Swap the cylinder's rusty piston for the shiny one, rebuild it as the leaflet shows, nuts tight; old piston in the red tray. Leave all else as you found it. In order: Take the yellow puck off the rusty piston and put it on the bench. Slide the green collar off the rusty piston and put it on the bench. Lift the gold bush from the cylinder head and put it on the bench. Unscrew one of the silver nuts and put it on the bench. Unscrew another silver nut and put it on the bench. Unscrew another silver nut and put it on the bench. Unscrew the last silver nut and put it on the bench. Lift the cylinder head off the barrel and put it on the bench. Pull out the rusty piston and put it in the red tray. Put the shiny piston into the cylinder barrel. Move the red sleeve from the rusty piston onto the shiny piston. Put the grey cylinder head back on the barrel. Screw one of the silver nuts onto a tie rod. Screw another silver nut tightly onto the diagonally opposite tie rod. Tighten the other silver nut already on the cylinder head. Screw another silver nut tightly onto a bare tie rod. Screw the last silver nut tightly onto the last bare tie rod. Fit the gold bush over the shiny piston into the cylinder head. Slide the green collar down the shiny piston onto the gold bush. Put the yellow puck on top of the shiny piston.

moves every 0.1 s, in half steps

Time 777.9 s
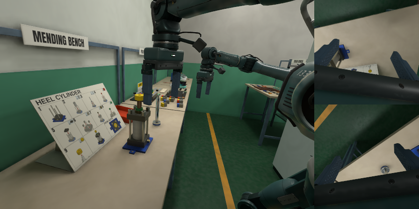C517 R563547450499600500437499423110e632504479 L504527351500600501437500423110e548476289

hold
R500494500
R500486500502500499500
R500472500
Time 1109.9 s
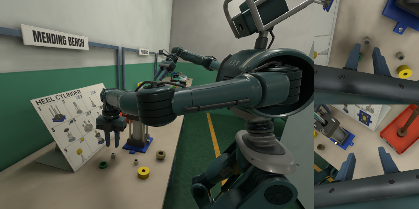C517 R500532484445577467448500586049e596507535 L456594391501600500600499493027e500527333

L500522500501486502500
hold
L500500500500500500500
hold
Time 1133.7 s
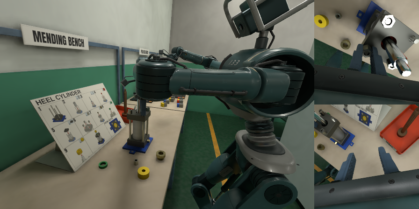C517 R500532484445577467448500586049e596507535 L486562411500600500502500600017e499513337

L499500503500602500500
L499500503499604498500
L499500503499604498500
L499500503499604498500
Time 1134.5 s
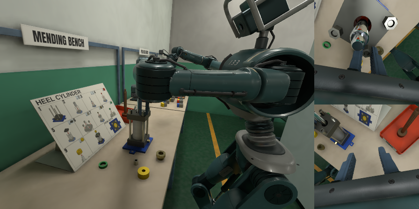C517 R500532484445577467448500586049e596507535 L486562411500600500600500504017e499513337

L499500503500604500500
L499500503500602500500
L499500503500604500500
L499500503499604498500
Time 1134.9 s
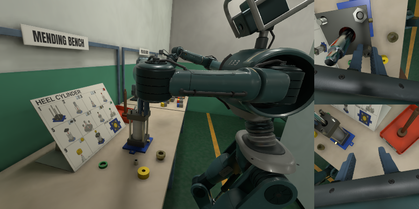C517 R500532484445577467448500586049e596507535 L486562411500600500581500442017e499514337

L499500503499606498500
L499500503499606498500
L499500503499604498500
L499500503499604498500
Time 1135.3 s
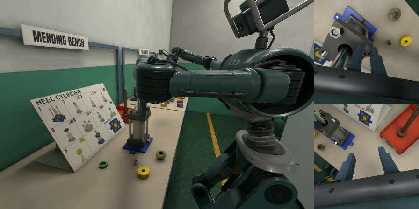C517 R500532484445577467448500586049e596507535 L486563411500600501508500400017e499514337

L499500503497602499500
L499498503497602499500
L499498503497604499500
L499498503500598500500
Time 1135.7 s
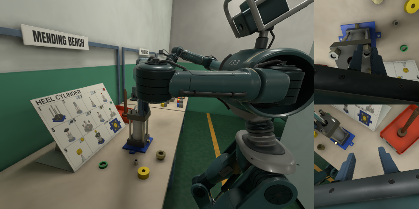C517 R500532484445577467448500586049e596507535 L486563411500600500437500422017e499514337

L499498503500562500500
L499498503498524501510
L499500503
hold
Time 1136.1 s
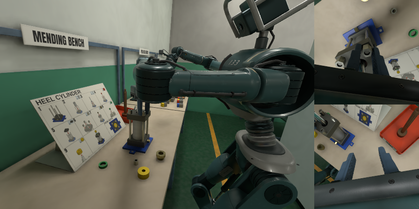C517 R500532484445577467448500586049e596507535 L486562411500600500418500442027e498514337

hold
hold
hold
hold
L500500500500456500500
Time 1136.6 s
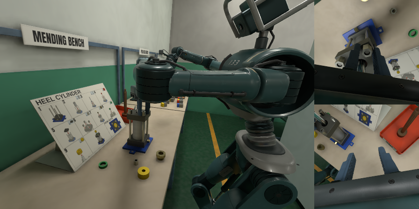C517 R500532484445577467448500586049e596507535 L486563411500600500418499442027e498514338

L500500500502410499500e499496498
L500500500502392499500
L500500500500392500500
L500500500500392500500
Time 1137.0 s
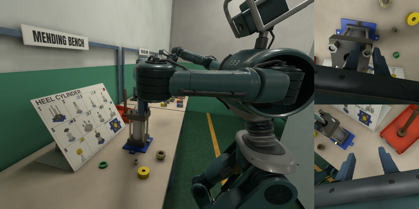C517 R500532484445577467448500586049e596507535 L486563411500600500477500403027e498514337

L500500500501392502500
L500500500501392502500
L500500500500392500500
L500500500500392500500
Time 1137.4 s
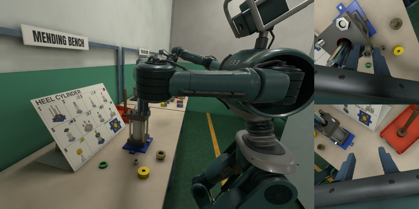C517 R500532484445577467448500586049e596507535 L486563411500600500554500416027e498514337

L500500500500392500500
L500500500501392502500e498494501
L500500500501392502500
L500500500500392500500
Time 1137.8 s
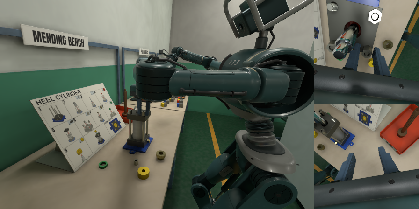C517 R500532484445577467448500586049e596507535 L486563411500600500598500481027e499513337

L500500500500392500500
L500500500500392500500
L500500500501392502500
L500500500501392502500
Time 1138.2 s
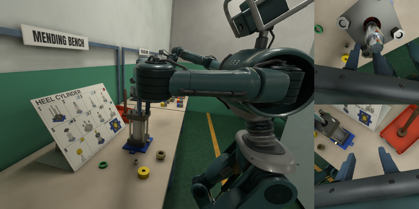C517 R500532484445577467448500586049e596507535 L486563411500600500582500557027e499514337

Re500502500 L500500500500390500500e500494500
L500500500500392500500
L500500500500392500500
L500500500500392500500
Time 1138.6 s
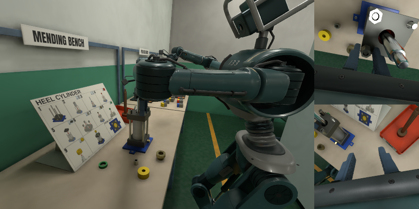C517 R500532484445577467448500586049e596507535 L486563411500600500515500599027e499513337

L499500498500392500500
L500500500500392500500
L500500500500392500500
L500500500498392501500
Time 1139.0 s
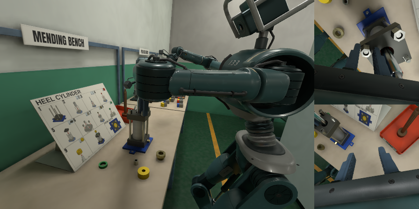C517 R500532484445577467448500586049e596507535 L486563411500600500439500579027e499513337

L500500500498398501500
L500500500501436502500
hold
L500500500500496500500
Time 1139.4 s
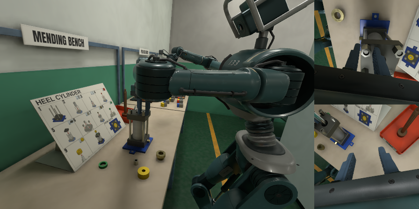C517 R500532484445577467448500586049e596507535 L486563411500600500409500542027e499513337

L500500500500500500473
hold
hold
hold
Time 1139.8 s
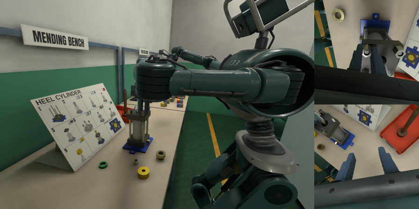C517 R500532484445577467448500586049e596507535 L486563411500600500409500541017e499513337

L498500501500500500500
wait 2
L498500501500546500500
L498500501500592500500
L498500501499610498500
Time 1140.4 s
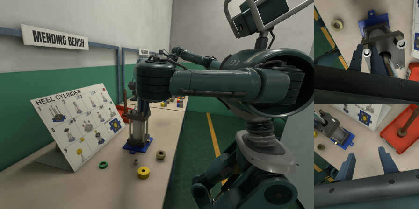C517 R500532484445577467448500586049e596507535 L486563411500600500434500575017e499513337

L498500501499612498500
L498500501499614498500
L498500501499614498500e501496502
L496500502499612498500
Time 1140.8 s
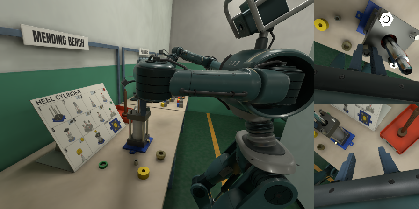C517 R500532484445577467448500586049e596507535 L486563411500600500501500600017e499513337

L496500502499612498500
L496500502499612498500
L497500503497614499500
L497500503497614499500
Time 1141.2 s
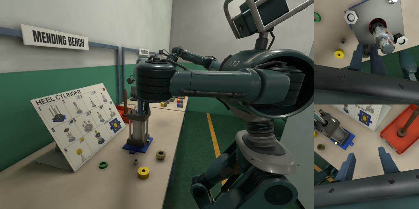C517 R500532484445577467448500586049e596507534 L486563411500600500581500559017e499513337

L497500503499612498500
L497500503500612500500
L499500503500606500500
L499500503500566500500
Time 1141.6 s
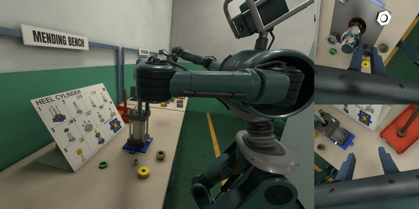C517 R500532484445577467448500586049e596507535 L486563411500600500599500487017e499514337

L499500503500526500500
hold
hold
L499500503500518500500
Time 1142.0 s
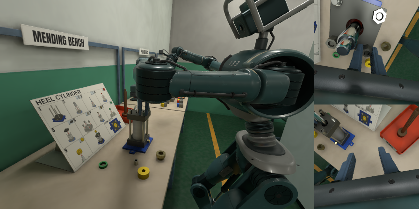C517 R500532484445577467448500586049e596507535 L486563411500600500598500480017e499514337

L499500503500538500500
L499500503500546500500
L499500503500546500500
L499500503500546500500
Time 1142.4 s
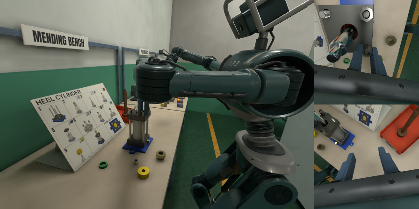C517 R500532484445577467448500586049e596507535 L486563411500600501587500450017e499514337

L499500503499548498500
L499500503499548498500
L499500503500546500500
L500500500500494500500
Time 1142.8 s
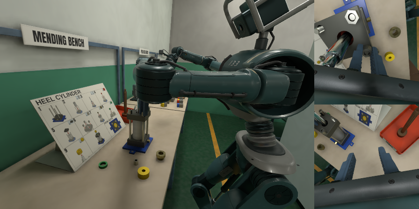C517 R500532484445577467448500586049e596507535 L486563411500600500569500427017e499514337

hold
hold
hold
hold
L500500500500520500500
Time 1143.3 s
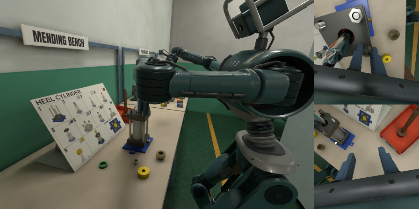C517 R500532484445577467448500586049e596507535 L486563411500600500576500434017e499514337

L500500500500538500500
L500500500500532500500
hold
hold
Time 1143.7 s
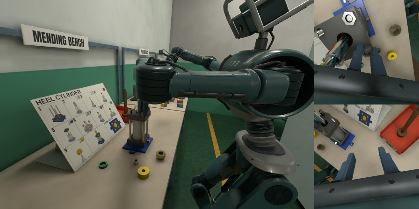C517 R500532484445577467448500586049e596507535 L486563411500600500563500423017e499514337

L500500500500506500510
hold
hold
hold
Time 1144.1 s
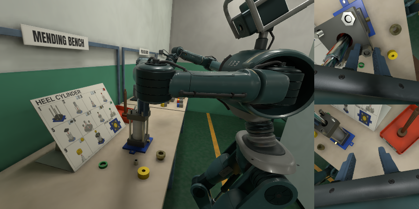C517 R500532484445577467448500586049e596507535 L486563411500600500562500421027e499514337

L500498500500500500500
L500488500
L500476500500498500500
L500466500500492500500
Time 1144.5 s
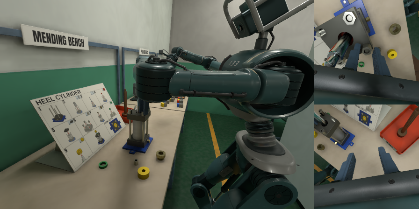C517 R500532484445577467448500586049e596507535 L486560411500600501562500422027e499513337

L499464498500482500500
L498470496500472500500
L499478492500466500500
L497490488500464500500
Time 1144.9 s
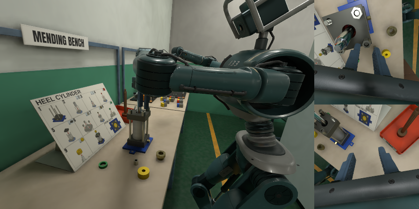C517 R500532484445577467448500586049e596507535 L486554410500600501575500434027e499510336

L496498486500464500500
L496510482500464500500
L497518479500464500500
L498524475500464500500
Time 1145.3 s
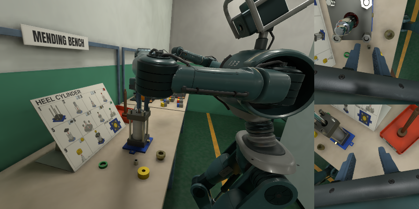C517 R500532484445577467448500586049e596507535 L485555406500600501590500457027e499511333

L498528475500462500500
L497530473500462500500
L496530476500464500500
L495530474500464500500
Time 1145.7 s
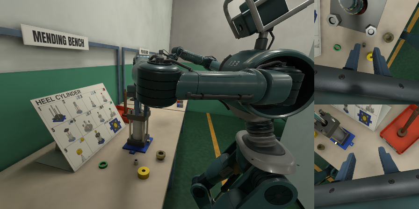C517 R500532484445577467448500586049e596507535 L484561400500600501599500484027e500514327

L497530473500464500500
L497528473500464500500
L496528476500464500500
L496530476500464500500
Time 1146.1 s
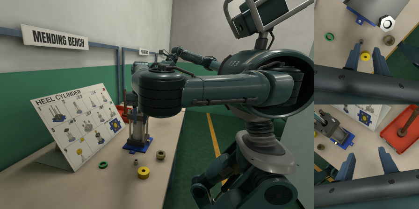C517 R500532484445577467448500586049e596507535 L484568395500600501599500511027e502517322

L498530475500464500500
L498530475500464500500
L496530476500464500500e508506479
L497532477500462500500
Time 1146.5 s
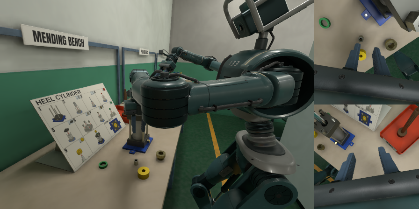C517 R500532484445577467448500586049e596507535 L483575389500600501592500538027e504520317

L496530482500462500500
L497532484500464500500
L497532484500464500500
L498534486500464500500
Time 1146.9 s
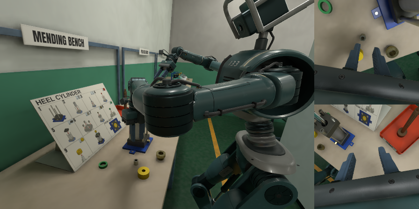C517 R500532484445577467448500586049e596507534 L482581385500600500578500562027e505523314

L500534489500464500500
L500536489498464501500
L499536492500464500500
L499538494500464500500
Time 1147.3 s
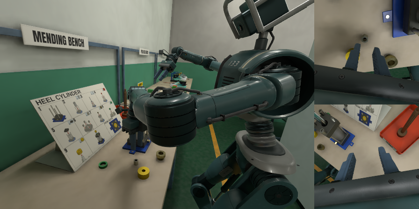C517 R500532484445577467448500586049e596507534 L482589383500600500558500581027e507526313

L498536495500464500500
L499532498500468500500
L500526500500474500500
L502516499500486500500
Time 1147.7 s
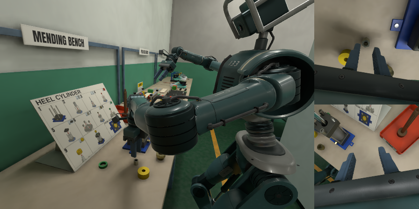C517 R500532484445577467448500586049e596507534 L482596383500600500537500593027e507530313

hold
hold
hold
L498508501
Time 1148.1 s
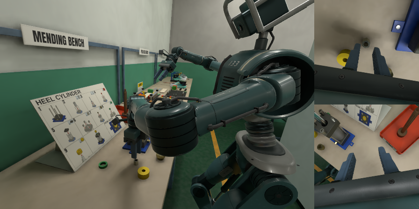C517 R500532484445577467448500586049e596507534 L482597382500600500536500593027e507530313

L498520501
L500534500
L502542499
L500536500
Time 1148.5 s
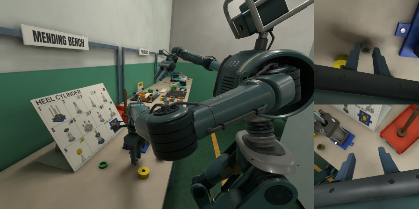C517 R500532484445577467448500586049e596507534 L482604382500600500536500593027e508533314

L500526500
L500512500
L500504500
hold
L500500500500500500473
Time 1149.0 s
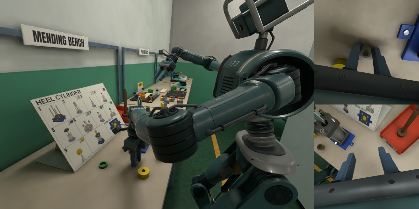C517 R500532484445577467448500586049e596507534 L482607382500600500536500593027e508535314

hold
hold
hold
hold
hold
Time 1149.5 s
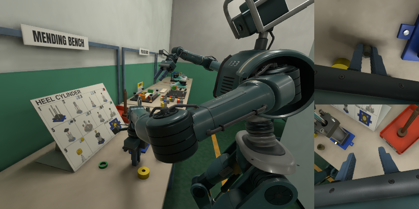C517 R500532484445577467448500586049e596507534 L482607382500600500536500593017e508535314

L500486500
L500468500500498500500
L498440501500490500500e495468493
L500418504500484500500
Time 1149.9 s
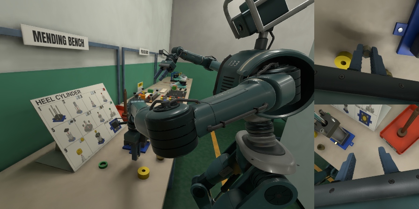C517 R500532484445577467448500586049e596507534 L482597383500600500531500595017e507531313

L498400510498476501500
L496392517498472501500
L494392527500470500500
L493396534500468500500
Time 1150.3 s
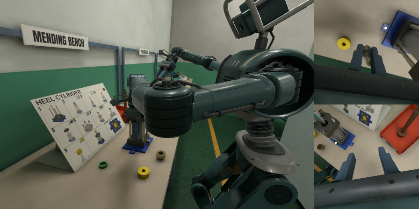C517 R500532484445577467448500586049e596507535 L481575387500600500511500599017e505522315

L492398543500468500500
L492402552500468500500
L492408560500468500500
L488412568500468500500
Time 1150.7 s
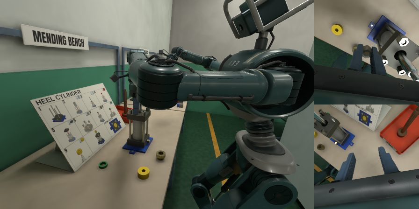C517 R500532484445577467448500586049e596507535 L479554399500600500487500599017e501514326

L487418575500470500500e487446580
L488426582500470500500e495430587
L486436589500468500500e501438593
L485448590501466502500e507458595
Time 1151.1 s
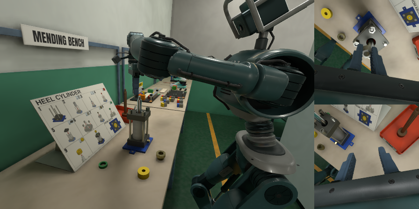C517 R500532484445577467448500586049e596507534 L476538417501600500464501593017e499501345

L488478582501466502500e510476587
L489508570501464502500e510496572
L491544550501464502500
L495566528501470502500
